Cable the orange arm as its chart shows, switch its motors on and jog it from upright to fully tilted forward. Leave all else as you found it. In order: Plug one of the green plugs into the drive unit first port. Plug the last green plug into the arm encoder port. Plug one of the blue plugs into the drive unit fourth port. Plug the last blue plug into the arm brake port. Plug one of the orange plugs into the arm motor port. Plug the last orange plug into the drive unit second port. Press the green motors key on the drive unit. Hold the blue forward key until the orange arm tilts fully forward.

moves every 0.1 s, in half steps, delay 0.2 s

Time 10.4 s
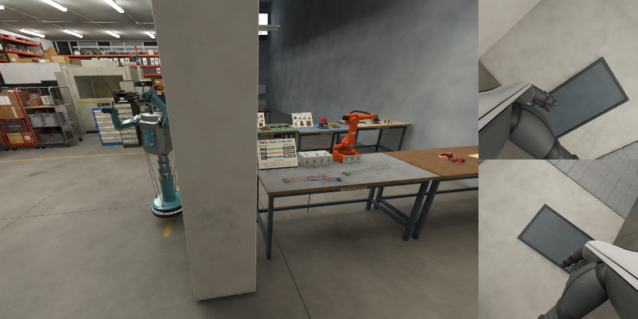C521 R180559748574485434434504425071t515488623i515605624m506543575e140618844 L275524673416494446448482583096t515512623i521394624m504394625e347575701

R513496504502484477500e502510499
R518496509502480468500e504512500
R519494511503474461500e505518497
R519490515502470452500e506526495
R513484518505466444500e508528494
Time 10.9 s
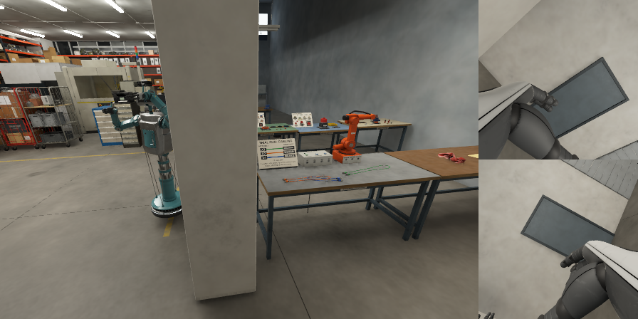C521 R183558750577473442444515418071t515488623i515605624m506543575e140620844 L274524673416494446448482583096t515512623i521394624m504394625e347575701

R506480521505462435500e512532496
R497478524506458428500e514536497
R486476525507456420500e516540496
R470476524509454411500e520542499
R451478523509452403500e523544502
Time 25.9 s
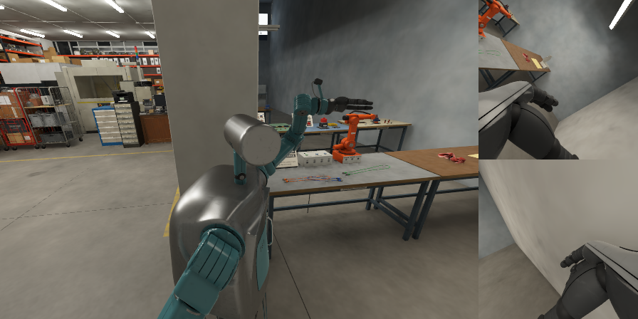C521 R524654249559553561572500431071t515488623i515605624m506543574e445650299 L617524445576494435435482426096t515512623i521394624m504394625e568575505

B537527541
B534525537
B531522534
B528519531
B524517527
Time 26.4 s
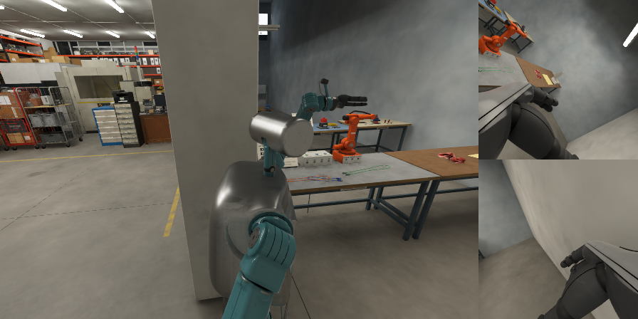C521 R571654267548553570582500443071t515488623i515605624m506543574e486650303 L632525475585494448448482417096t515512623i521394624m504394625e574575527

B521515523
B517512519
B513509515
B510506511
B506504507
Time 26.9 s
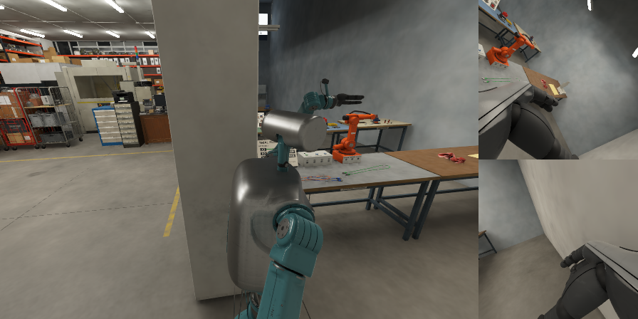C521 R596654280542553574587500451071t515488623i515605624m506543574e510650309 L638525493590494456456482412096t515512623i521394624m504394625e576575540

B503501504
B505497508
B512490520
B521482535
B530476548
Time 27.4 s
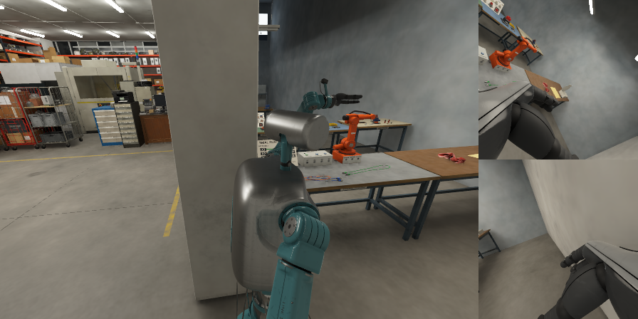C521 R604654283540553575588500453071t515488623i515605624m506543574e517650310 L638524497591493459459482411096t515512623i521394624m504394625e576575543

B537472559
B542468567
B544466571
B545466572
B543467570
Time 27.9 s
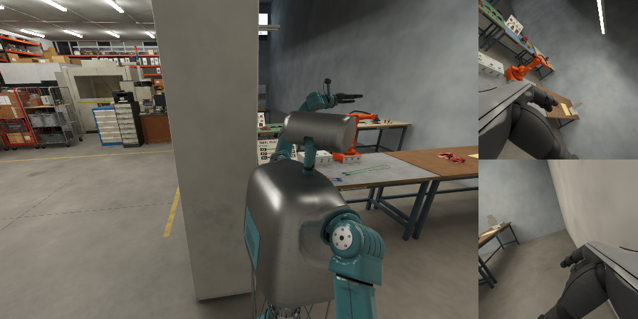C521 R651654288523553582596500473071t515488623i515605624m506543574e556650297 L639524505598493479478482404096t515512623i521394624m504394625e569575537

B540470565
B535473557
B528478546
B519484532
B510492518
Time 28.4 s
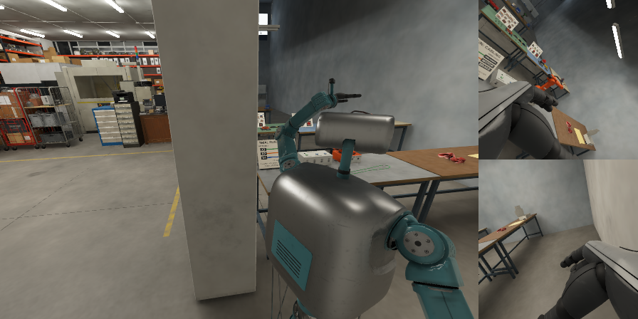C521 R702655307502553585600500497071t515488623i515605624m506543574e610650293 L639525514600494503502482402096t515512623i521394624m504394625e562575528

hold
hold
hold
hold
hold
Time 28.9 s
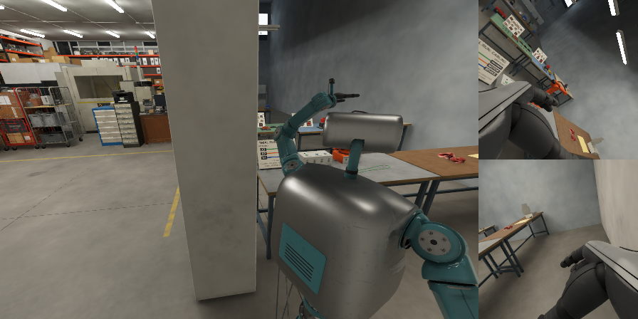C521 R710654312499553585600500502071t515488623i515605624m506543574e623650294 L638524516599493508507482402096t515512623i521394624m504394625e560575526

hold
hold
hold
B501500501
B503498504
B506494510
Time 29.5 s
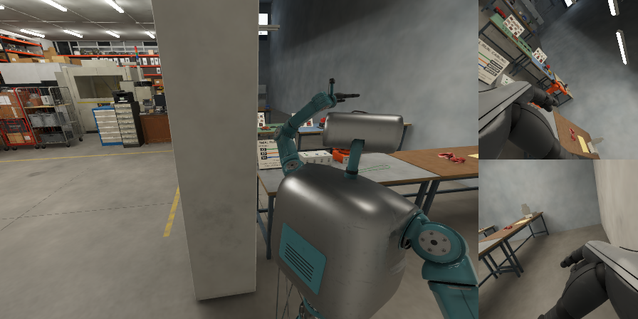C521 R711654311499553585600500502071t515488623i515605624m506543574e623650294 L638524516599494508507482402096t515512623i521394624m504394625e560575526

B510490516
B514487522
B518484528
B522481533
B526478538
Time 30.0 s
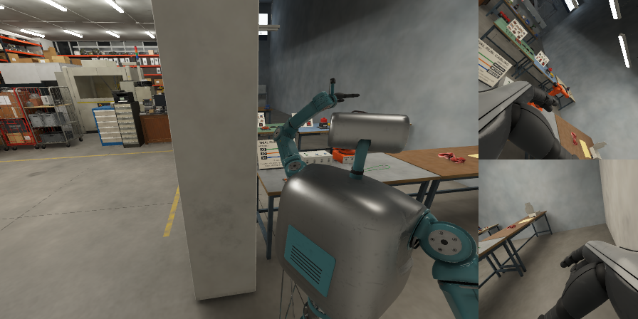C521 R720654316495553585600500506071t515488623i515605624m506543574e633650295 L638524517599493512511482402096t515512623i521394624m504394625e560575524

B529476543
B532473548
B535471553
B538469557
B541466561
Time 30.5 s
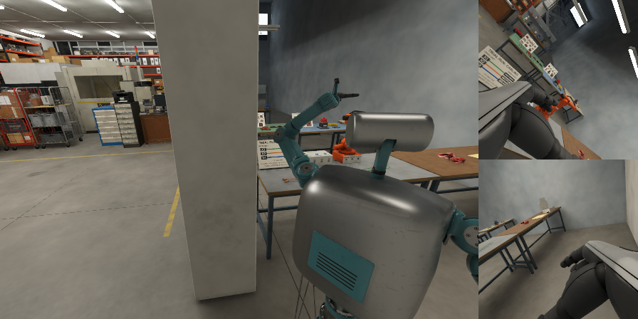C521 R749654336482553583598500521071t515488623i515605624m506543574e667650301 L638524522596493527526482405096t515512623i521394624m504394625e560575517

B544464565
B546462569
B549461572
B551459575
B553458578
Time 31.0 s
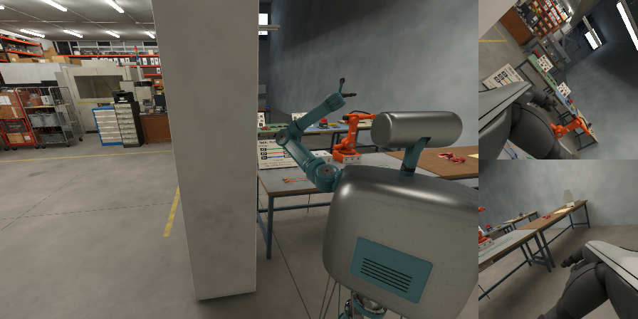C521 R788654375463553576590500544071t515488623i515605624m506543574e716650322 L636524529587493549547482414096t515512623i521394624m504394625e561575505

B554457580
B556456582
B557455583
B557455584
B558455585
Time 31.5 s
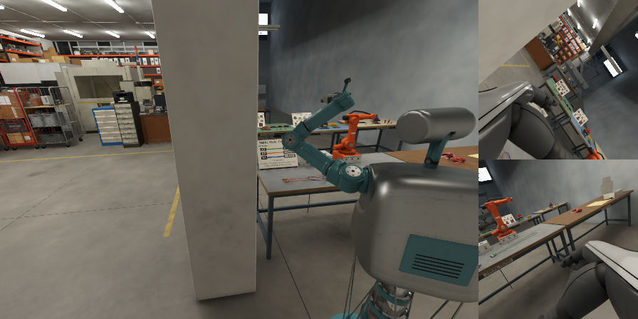C521 R822654434442553562573500568071t515488623i515605624m506543574e769650363 L631524537568493573571482432096t515512623i521394624m504394625e567575493

B558454585
B558454585
B558455585
B558455584
B557455583
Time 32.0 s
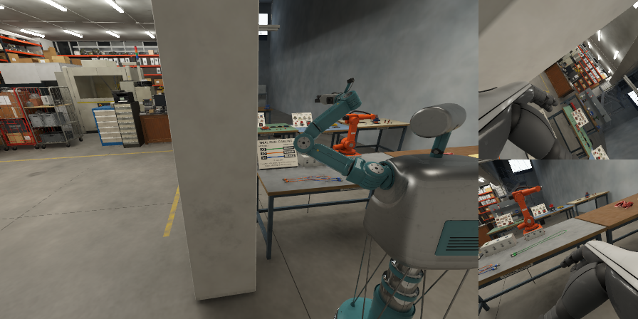C521 R837654507425553540547500588071t515488623i515605624m506543574e810650422 L623524544542493591589482458096t515512623i521394624m504394625e577575481

B555456581
B553458579
B552459577
B550460575
B548461571
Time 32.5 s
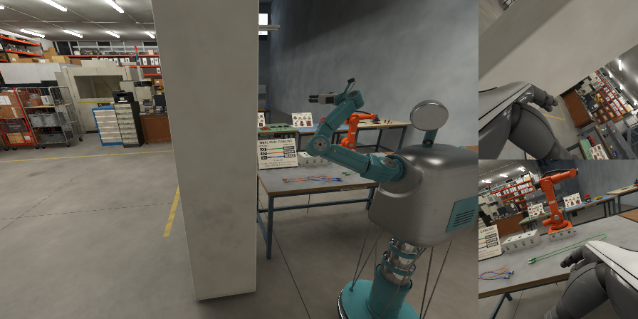C521 R829655579417553515518500598071t515488623i515605624m506543574e829650490 L615524548512494599598482487096t515512623i521394624m504394625e589575474

B546463567
B543465564
B540467560
B537469556
B534471551
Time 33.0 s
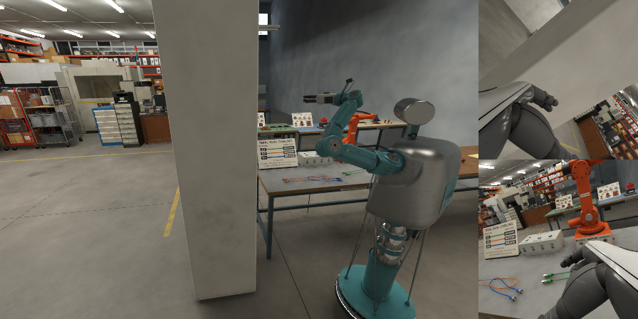C521 R805655636416553492491500600071t515488623i515605624m506543574e828650550 L606524549485494599597482514096t515512623i521394624m504394625e601575471

B531474547
B528476542
B524479537
B520482531
B516486525
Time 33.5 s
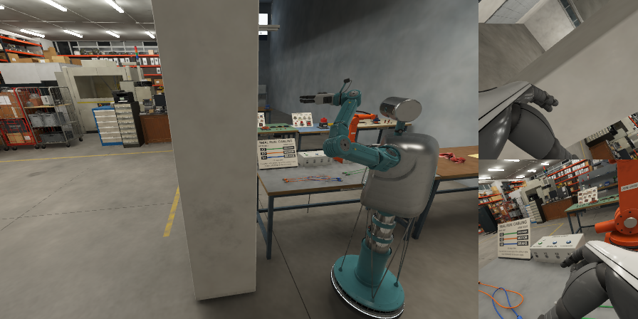C521 R781655669418553478474500597071t515488623i515605624m506543574e818650591 L600524548468494595594482530096t515512623i521394624m504394625e610575471

B513489520
B509492515
B506495509
hold
hold
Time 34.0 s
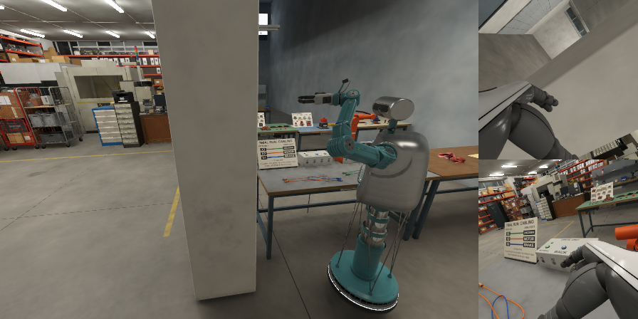C521 R764654686421553469464500593071t515488623i515605624m506543574e811650610 L597525547458494591590482540096t515512623i521394624m504394625e615575471

hold
hold
hold
hold
hold
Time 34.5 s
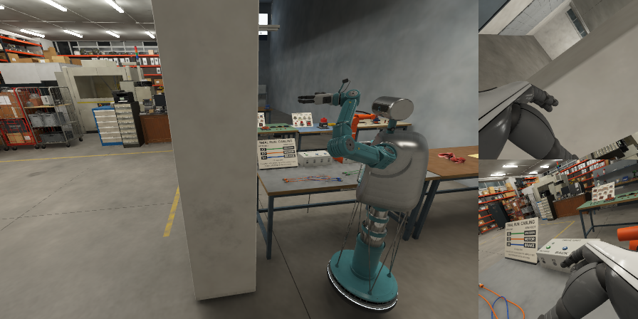C521 R763654687421553469463500593071t515488623i515605624m506543574e810650611 L597524547458493590590482541096t515512623i521394624m504394625e615575471

hold
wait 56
R500506500 L498506501e493512513
R500518500e492524502 L498520501e480534532
R498534501e486542503 L497536504e472556548
R498548501e484550504 L496548504e471568553
